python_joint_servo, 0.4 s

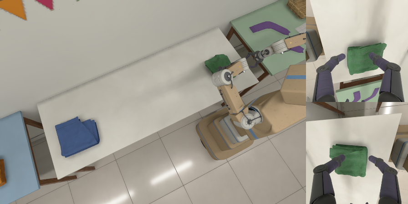R joints 118 22 -109 113 -70 5 5, 413 -166 203, 24 3 -97, -97 8 -24, 60, tips 0 -39 146, 0 38 146. L joints 118 11 -108 106 -69 7 8, 413 103 203, 24 -5 -97, 97 7 24, 60, tips 0 39 146, 0 -38 146. Torso joints 495. Base. Camera 36 865 1512, 30 -13 -94, -44 -90 -2
right.servo_j([2.061, 0.384, -1.906, 1.968, -1.227, 0.090, 0.079])
right.gripper.move(0.060)
right.move_thumb(0.000, -0.039, 0.146)
right.move_index(0.000, 0.038, 0.146)
left.servo_j([2.054, 0.193, -1.890, 1.843, -1.196, 0.126, 0.145])
left.gripper.move(0.060)
left.move_thumb(0.000, 0.039, 0.146)
left.move_index(0.000, -0.038, 0.146)
torso.move(0.495)
base.move(0.000, 0.000, 0.000)

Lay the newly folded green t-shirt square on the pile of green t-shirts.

right.servo_j([2.139, 0.370, -1.971, 1.852, -1.195, 0.260, -0.005])
left.servo_j([2.097, 0.188, -1.906, 1.716, -1.224, 0.279, 0.042])
torso.move(0.494)
